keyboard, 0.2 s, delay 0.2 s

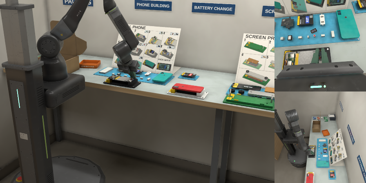R -25 601 1810, 26 80 54, 91 -1 -42, 8. Camera 646, 0 36 93, 100 0 0

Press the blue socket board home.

> r6 s2
